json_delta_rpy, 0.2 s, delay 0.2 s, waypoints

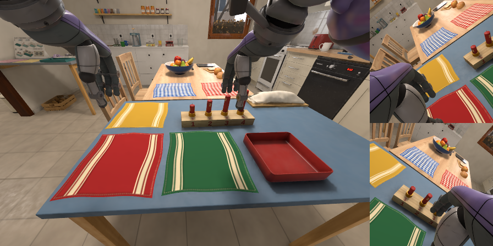R 529 -138 211, 0 0 -100, 100 0 0, 79, tips 15 2 125, 21 96 126, 4 97 126, -13 95 121. L 497 146 230, 0 0 -100, -100 -1 0, 39, tips 15 -20 124, 21 -74 125, 4 -74 125, -13 -75 122. Base. Camera 235 -4 336, 82 -4 -57, -5 -100 0

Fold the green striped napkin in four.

{"right": {"position": {"x": -3.5, "y": -14.9, "z": -48.6}, "grip": 0.51, "thumb": {"thumb_x": 0.0, "thumb_y": 13.2, "thumb_z": -0.2}, "index": {"index_x": 0.0, "index_y": -16.2, "index_z": 0.0}, "middle": {"middle_x": 0.0, "middle_y": -18.4, "middle_z": 0.0}, "ring": {"ring_x": 0.0, "ring_y": -20.9, "ring_z": 0.0}}, "left": {"position": {"x": 9.8, "y": -49.3, "z": -48.7}, "grip": 0.42, "thumb": {"thumb_x": 0.1, "thumb_y": 0.7, "thumb_z": 0.0}, "index": {"index_x": 0.0, "index_y": -0.4, "index_z": 0.0}, "middle": {"middle_x": 0.0, "middle_y": -0.4, "middle_z": 0.0}, "ring": {"ring_x": 0.0, "ring_y": -0.4, "ring_z": 0.0}}, "base": {"forward": 0.1, "left": -0.7, "turn_left": 0.0}}
